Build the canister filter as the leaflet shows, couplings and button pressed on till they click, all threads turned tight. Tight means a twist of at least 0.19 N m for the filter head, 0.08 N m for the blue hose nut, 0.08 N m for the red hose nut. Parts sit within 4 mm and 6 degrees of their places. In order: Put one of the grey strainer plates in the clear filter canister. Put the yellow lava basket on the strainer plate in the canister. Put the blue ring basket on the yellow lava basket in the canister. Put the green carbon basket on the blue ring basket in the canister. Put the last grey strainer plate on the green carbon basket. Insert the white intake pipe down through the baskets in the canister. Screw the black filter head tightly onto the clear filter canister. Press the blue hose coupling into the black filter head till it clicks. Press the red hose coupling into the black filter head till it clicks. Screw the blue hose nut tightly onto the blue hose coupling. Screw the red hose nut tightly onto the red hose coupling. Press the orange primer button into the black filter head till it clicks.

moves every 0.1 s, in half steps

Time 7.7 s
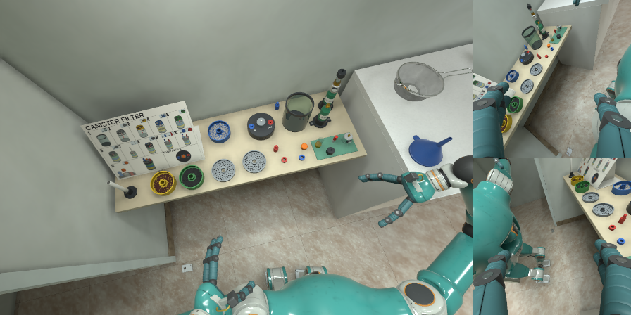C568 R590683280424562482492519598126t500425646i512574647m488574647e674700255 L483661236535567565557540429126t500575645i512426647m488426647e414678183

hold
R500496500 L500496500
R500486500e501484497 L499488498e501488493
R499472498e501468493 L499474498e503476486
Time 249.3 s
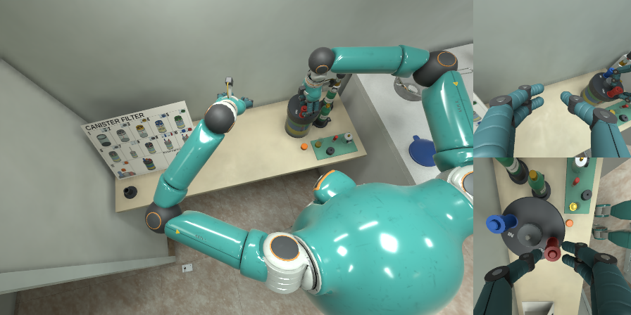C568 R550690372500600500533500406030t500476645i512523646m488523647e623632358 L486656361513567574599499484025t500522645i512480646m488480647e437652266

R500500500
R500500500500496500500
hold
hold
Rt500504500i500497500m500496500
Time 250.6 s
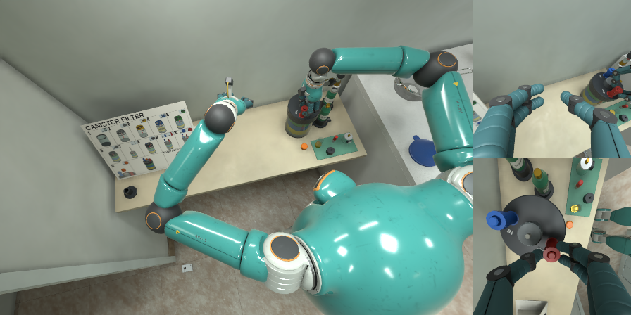C568 R550691371500600500531500405021t500478645i512514646m488517646e624633358 L486657361513567574599499484025t500522645i512480646m488480647e437652266

R500502500500586500500t500501500i500500499m500499500
R498500501500606500500t500508497i500496498m500494498
R498504501500610500500t500514495i500491496m500488496e497492499
R498502501500610500500t500520491i500486494m500483493
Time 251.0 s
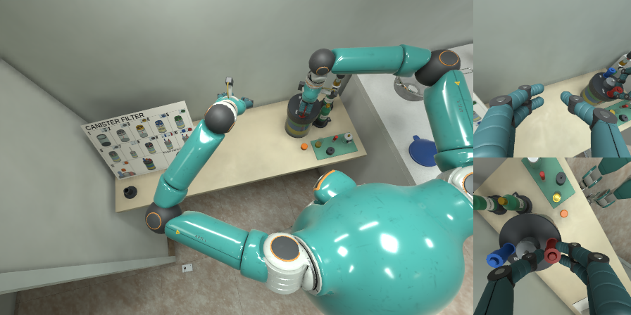C568 R550691371500600500456500410016t500481644i512513645m488516646e624631358 L486657361513567574599499484025t500522645i512480646m488480647e437652266

R498500501500610500500t500520491i500484494m500482493
R499500503498610501500m500482493e499490498
R499500503500610500500
R501500502500610500500i500486494
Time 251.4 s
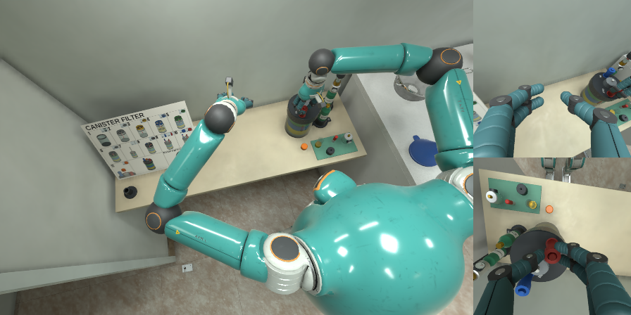C568 R550691371500600500404500471015t500481644i512511645m488516646e623629358 L486656361513567574599499484025t500522645i512480646m488480647e437652266

R501502502500610500500e499488498
R501500504500610500500
R501500504500610500500
R503500503500610500500
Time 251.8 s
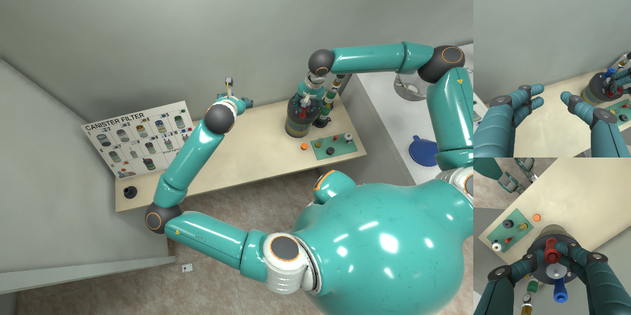C568 R550691371500600500413500550015t500481644i512511645m488516646e623627357 L486657361513567574599499484025t500522645i512480646m488480647e437652266

R503500503500610500500e499486496
R503500503498610501500
R503500503498612501500
R503502503499612498500e497486497
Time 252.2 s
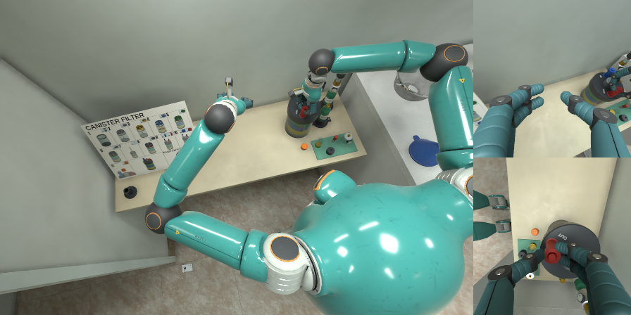C568 R550691371499600500478500597015t500481644i512511645m488516646e623625357 L486657361513567574599499484025t500522645i512480646m488480647e437651266

R503500503499610498500
R503500501500610500500
R503500501500610500500e499484496
R504500500500610500500
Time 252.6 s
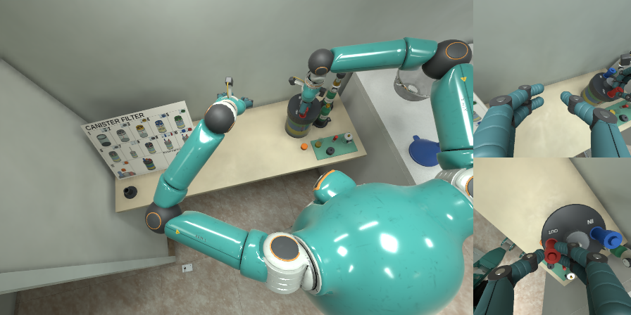C568 R550691371500600500556500583015t500481644i512511645m488516646e622622356 L486657361513567574599499484025t500522645i512480646m488480647e437652266

R502500499498610501500
R502500499498610501500e498484494
R502500499500602500500
R502500499500564500500
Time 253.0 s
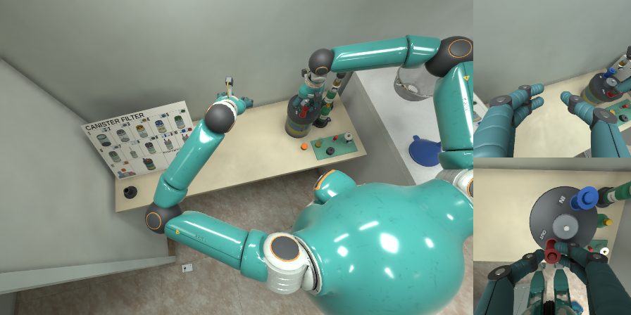C568 R550691372500600500598500522015t500481644i512511645m488516646e622618355 L486656361513567574599499484025t500522645i512480646m488480647e437651266

R500500500500524500500
R500500500
hold
Rt500515495i500489496m500486495
Rt500505499i500496499m500495499
Rt500499500i500501500m500501500
Rt500498500i500502500m500502500
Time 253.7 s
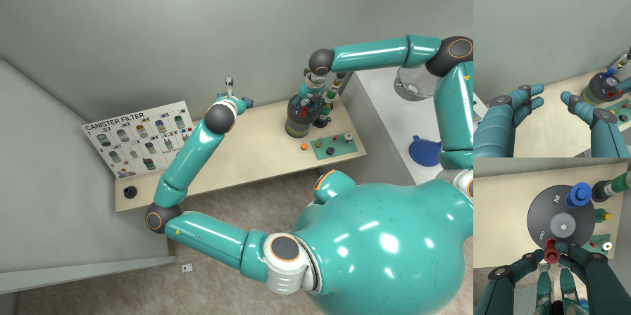C568 R550691371500600500598500518017t500480645i512512646m488517647e622618355 L486657361513567574599499484025t500522645i512480646m488480647e437651266

Rt500497500i500503500m500503500
Ri500503500m500503500
hold
Rt500501500
Ri500505500m500502500
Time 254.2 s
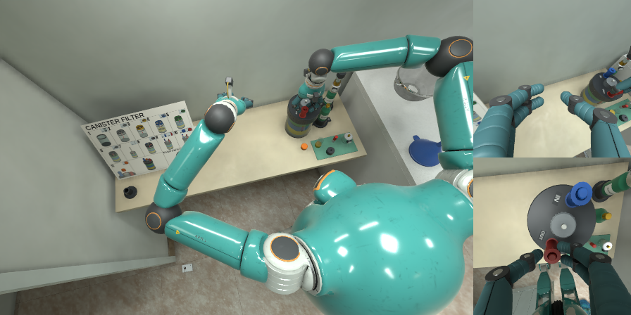C568 R550691371500600500598500518023t500478645i512516646m488520647e622618355 L486657361513567574599499484025t500522645i512480646m488480647e437652266

Rt500500501i500506500m500502500
Rt500499501i500506501m500502500
hold
Rt500499500m500501500
Rt500499500i500501500
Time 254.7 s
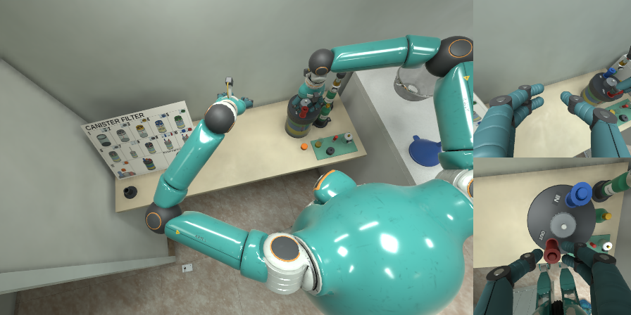C568 R550691371500600500598500518028t500477646i512522647m488523647e622618355 L486657361513567574599499484025t500522645i512480646m488480647e437652266

R500500500500492500500
R499500498500454500500t500499500
R499498498500414500500
R500498500500396500500e501510504
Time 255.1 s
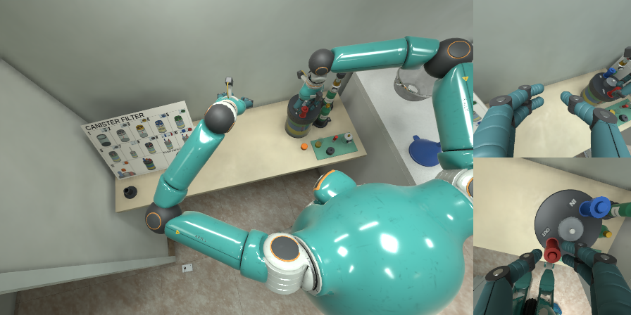C568 R550691371500600500582500557029t500476646i512523646m488523647e622620355 L486657361513567574599499484025t500522645i512480646m488480647e437652266

R500498500500392500500
R502498499500390500500
R502498499500390500500e503510503
R500498500500388500500
